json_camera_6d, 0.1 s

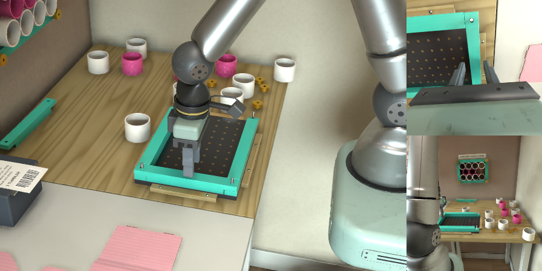R -23 56 1147, -2 83 56, -22 54 -81, 39. Camera 747, 3 -83 -55
{"arm": {"position": [-0.023, 0.056, 1.147], "rotation": [0.975, 0.142, -0.169, -0.219, 0.539, -0.814], "gripper": 0.039}}

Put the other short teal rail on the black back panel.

{"arm": {"position": [-0.049, 0.034, 1.152], "rotation": [0.993, 0.082, -0.084, -0.116, 0.567, -0.816], "gripper": 0.039}}
